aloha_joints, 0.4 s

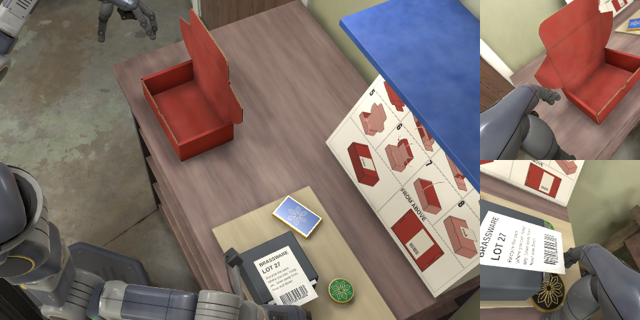R joints 14 7 27 106 13 -78 -14, 421 -399 805, 5 10 -99, 91 -41 0, 87, tips 15 -4 124, 24 98 126, 7 98 125, -10 41 66, -21 39 59. L joints 83 35 -52 104 65 -97 -21, 406 335 906, -8 -24 -97, -94 34 0, 96, tips 15 12 123, 23 -106 124, 6 -106 125, -10 -40 66, -22 -39 59. Torso joints 559. Base. Camera 210 -648 1878, 24 48 -84, 90 -45 0
[1.445, 0.609, -0.903, 1.817, 1.126, -1.689, -0.369, 1.00, 0.015, 0.012, 0.123, 0.023, -0.106, 0.124, 0.006, -0.106, 0.125, -0.010, -0.040, 0.066, -0.022, -0.039, 0.059, 0.238, 0.115, 0.473, 1.851, 0.220, -1.353, -0.250, 0.91, 0.015, -0.004, 0.124, 0.024, 0.098, 0.126, 0.007, 0.098, 0.125, -0.010, 0.041, 0.066, -0.021, 0.039, 0.059, 0.559, 0.000, 0.000, 0.000]

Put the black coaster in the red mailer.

[1.445, 0.609, -0.903, 1.817, 1.126, -1.688, -0.369, 1.00, 0.015, 0.012, 0.124, 0.023, -0.106, 0.124, 0.006, -0.106, 0.125, -0.010, -0.040, 0.066, -0.021, -0.039, 0.058, 0.202, 0.050, 0.450, 1.827, 0.182, -1.237, -0.146, 0.81, 0.015, 0.002, 0.124, 0.024, 0.095, 0.125, 0.007, 0.093, 0.125, -0.010, 0.041, 0.066, -0.021, 0.039, 0.059, 0.559, 0.000, 0.000, 0.000]
